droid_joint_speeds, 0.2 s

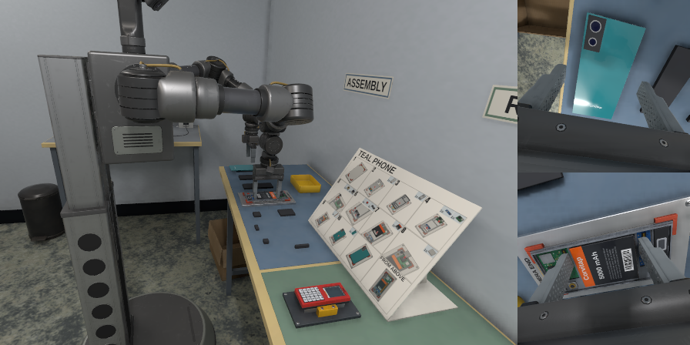R joints 89 2 -112 91 -68 -2 96, 482 -29 28, 0 1 -100, -99 13 0, 81. L joints 101 37 -126 95 -59 6 -39, 538 328 64, 0 -1 -100, -10 -99 1, 88. Torso joints 759. Base. Camera 71 -947 500, 35 87 -35, 93 -35 6

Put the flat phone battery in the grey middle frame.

[0.08, 0.02, 0.06, 0.08, -0.07, 0.05, 0.05, 0.18, 0.00, 0.00, 0.00, 0.01, 0.00, 0.00, 0.00, 0.20, 0.000, 0.000, 0.000, 0.00]
